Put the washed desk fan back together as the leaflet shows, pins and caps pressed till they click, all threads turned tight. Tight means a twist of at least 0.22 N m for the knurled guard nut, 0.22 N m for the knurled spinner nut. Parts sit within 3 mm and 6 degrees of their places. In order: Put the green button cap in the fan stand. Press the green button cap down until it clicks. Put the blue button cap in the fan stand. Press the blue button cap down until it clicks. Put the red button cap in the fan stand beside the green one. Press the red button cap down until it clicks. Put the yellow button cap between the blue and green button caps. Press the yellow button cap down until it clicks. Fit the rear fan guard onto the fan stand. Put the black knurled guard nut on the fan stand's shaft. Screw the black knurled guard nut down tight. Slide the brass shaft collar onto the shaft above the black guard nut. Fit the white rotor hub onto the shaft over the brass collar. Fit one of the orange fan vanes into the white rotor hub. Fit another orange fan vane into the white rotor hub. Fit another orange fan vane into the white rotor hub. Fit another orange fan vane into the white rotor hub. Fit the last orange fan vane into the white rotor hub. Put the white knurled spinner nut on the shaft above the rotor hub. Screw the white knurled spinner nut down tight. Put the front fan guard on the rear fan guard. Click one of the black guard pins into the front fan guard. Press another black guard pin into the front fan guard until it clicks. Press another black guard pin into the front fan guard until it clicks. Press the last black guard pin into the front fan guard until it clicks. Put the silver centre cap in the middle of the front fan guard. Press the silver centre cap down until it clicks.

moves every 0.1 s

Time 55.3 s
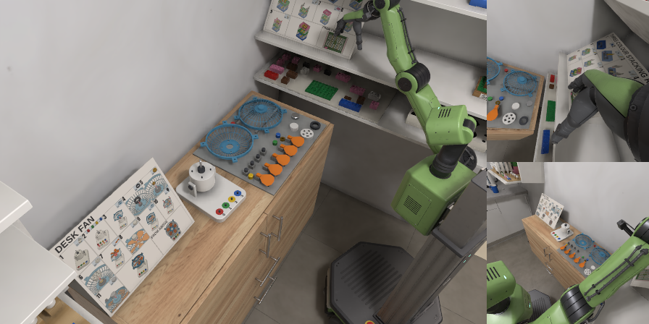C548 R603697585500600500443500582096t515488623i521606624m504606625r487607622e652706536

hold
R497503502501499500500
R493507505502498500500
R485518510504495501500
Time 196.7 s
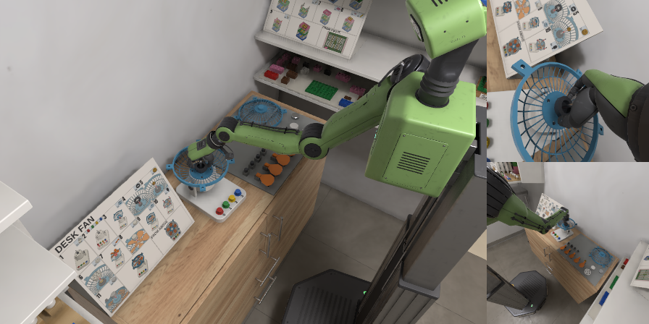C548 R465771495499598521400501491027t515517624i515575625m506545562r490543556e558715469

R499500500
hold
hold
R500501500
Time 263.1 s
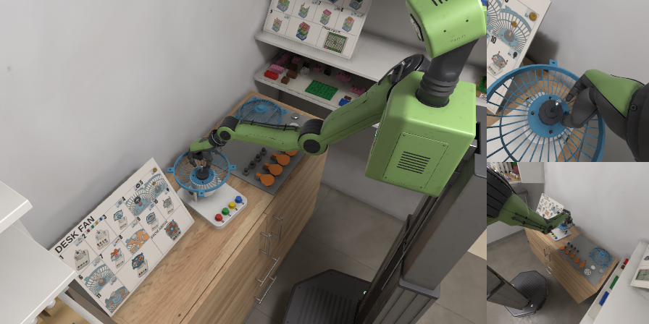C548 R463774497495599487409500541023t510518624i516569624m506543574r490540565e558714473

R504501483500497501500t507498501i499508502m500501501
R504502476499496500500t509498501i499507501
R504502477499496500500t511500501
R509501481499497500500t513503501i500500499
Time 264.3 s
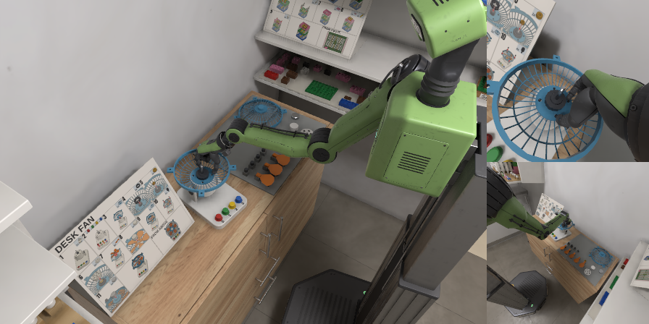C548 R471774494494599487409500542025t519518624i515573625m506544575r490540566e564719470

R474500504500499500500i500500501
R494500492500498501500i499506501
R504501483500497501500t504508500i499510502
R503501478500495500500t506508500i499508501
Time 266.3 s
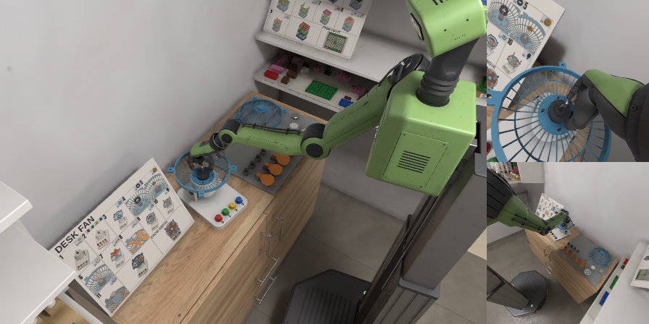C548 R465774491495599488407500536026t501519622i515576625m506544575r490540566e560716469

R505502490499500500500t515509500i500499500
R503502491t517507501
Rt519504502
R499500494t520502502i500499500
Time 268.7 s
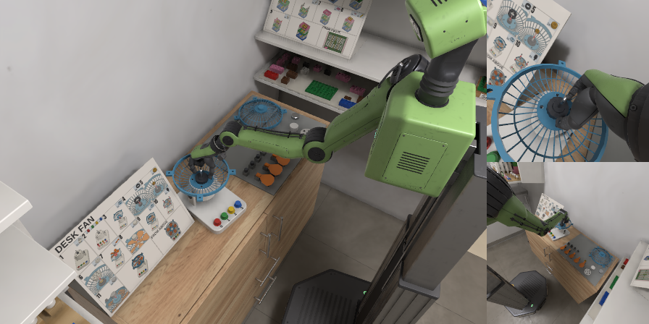C548 R466773489495599487406500535030t518513624i515573625m506544575r490540566e561718467

Ri500496500
Ri500496500
Ri500496500
Ri500496500
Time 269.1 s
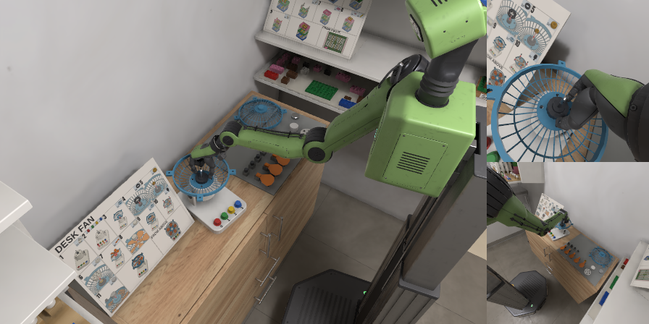C548 R466774489495599487406500535028t518513624i515568625m506544575r490540566e561718467

Ri500496500
Ri500495500
Ri500495500
Ri500495500
Rt497504500i500497499m500500499
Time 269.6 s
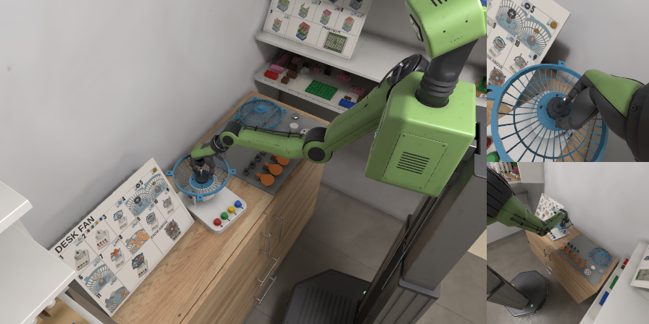C548 R466773489495599487406500535026t518512624i515563626m506544575r490540566e561718468

Rt498510500i501493498m500500497r500500498
Rt498515499i502489496r500500497
Rt499515498m500500497
Rt501515498i502486496m500500497r500500497
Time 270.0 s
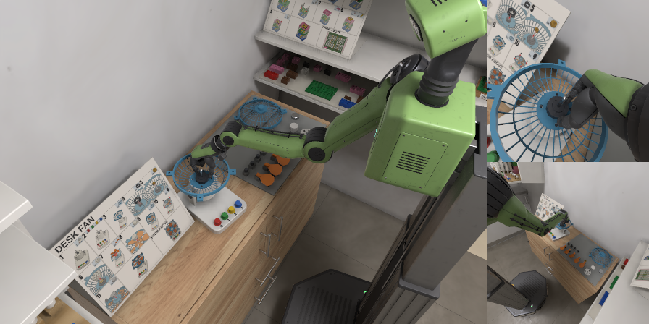C548 R466774489495599487406500535023t515516624i516563625m506544572r490540563e562718468

R501501499m500500497r500500497
Rt502514498m500500497
Rm500500497r500501497
hold
Rt503514498m500500497r500501497
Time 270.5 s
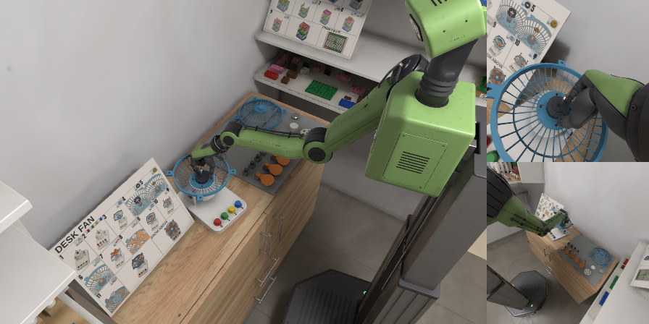C548 R466774489495599487406500535022t516516624i516563625m506544567r490541559e562718467

hold
Rm500500497r500501498
hold
hold
Rt500507499i501494498m500500502r500499502
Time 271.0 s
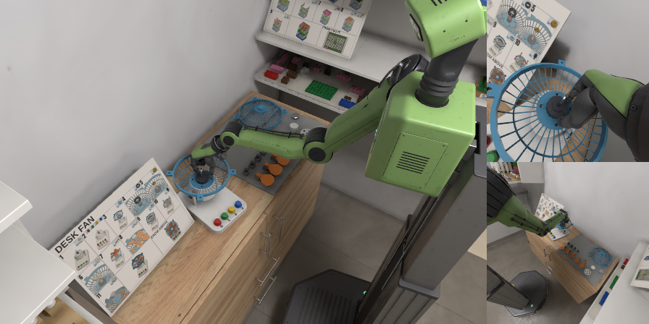C548 R467774489495599487406500535022t516516624i516563625m507544564r490542556e562718467

Rt500496500i500504500m500500503
Rt498495500i501505500m500500504r500499503
Rt493497500i507503500m500500503r500500503
Rt487499500i513499500m500500503
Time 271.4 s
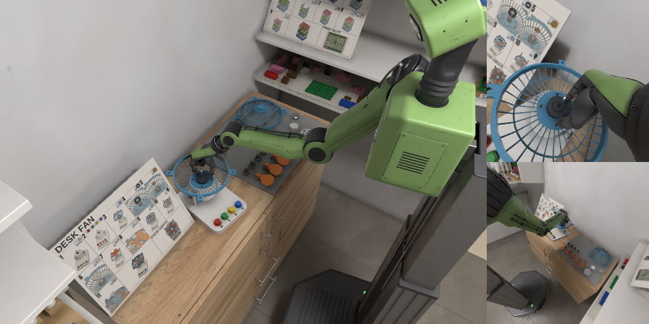C548 R466774489495599487406500535026t515515624i518567625m507544568r490541560e562718467

Rt483502500i515495500r500500502
Rt488505500i510492500m500500502
Rt496509500i502488498
Rt504514499i494483496r500500501
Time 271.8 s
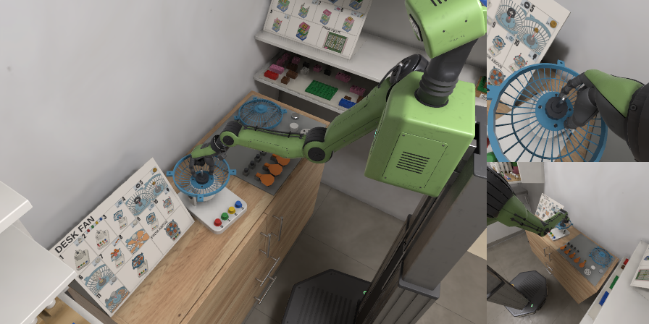C548 R466774489495599487406500535022t500518625i534565626m507544570r490541561e562718468

Rt508516499i490480495m500500501
Rt510511500
Rt508505500i490484495
Rt509504499i490485494
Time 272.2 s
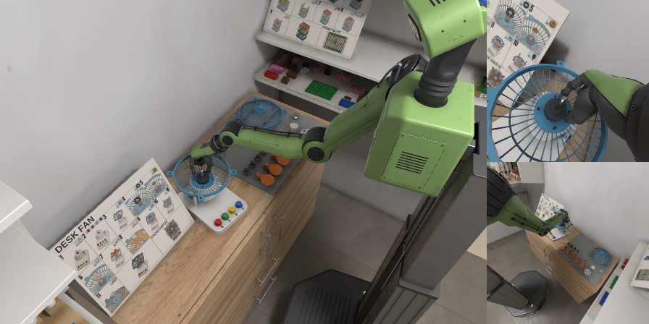C548 R466774489495599487406500535010t504527624i532561627m507544571r490541562e562718468

Rt510504499i490485494r500500501
Rt511504499i492486494m500500501
Rt512505499i493487495
Rt511505499i494489496
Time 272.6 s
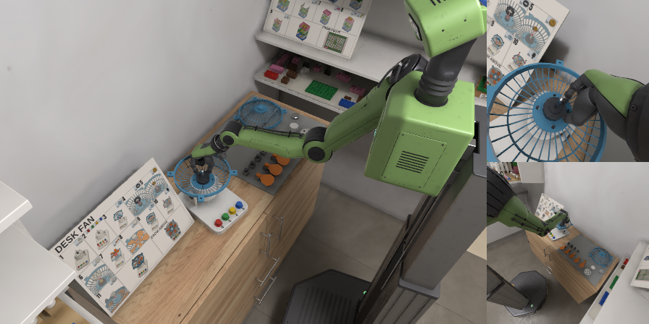C548 R466774490495599487406500535009t508527623i522558625m507544572r490541563e562718468

Rt511504498
Rt511504499i498492497
Rt506488501i498508501
Rt505484502i498513502
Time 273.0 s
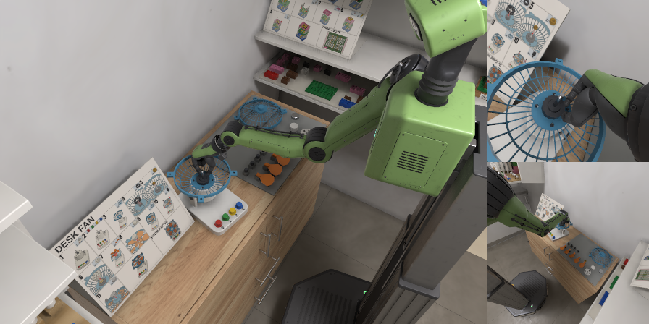C548 R467774490496599488406500535005t511528622i517553623m507544572r490541563e562718468

R498499496t504484502i499514502
R499499498t499492501i504507501
Rt492499500i510501500
Rt486504500i514496500
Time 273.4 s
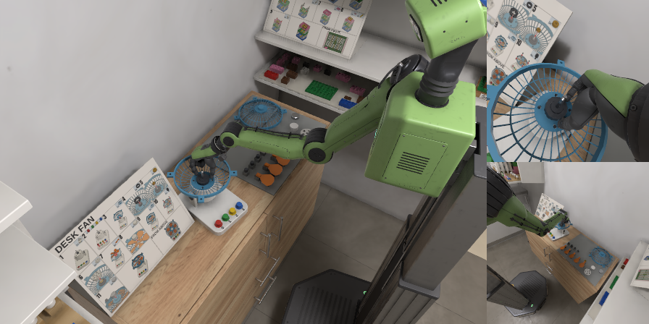C548 R467774488495599487406500535029t513512624i518567625m507544572r490541563e562718467

R500500501t486506500i513494500
Rt493509500i506492500
Rt502512500i498488498
Rt508516499i492483496
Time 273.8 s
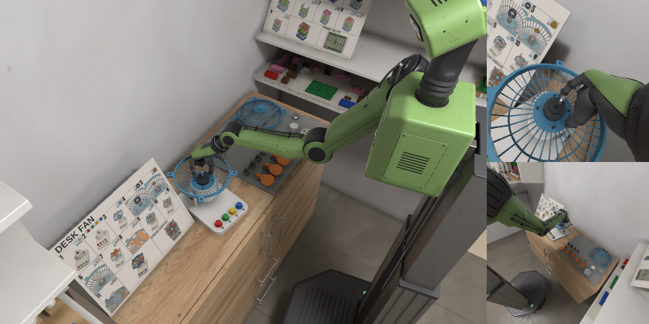C548 R466774489495599487406500535018t500520625i533562626m507544572r490541563e562718467

Rt511511499i490484495
hold
Rt507502500
Rt507502500i493488495
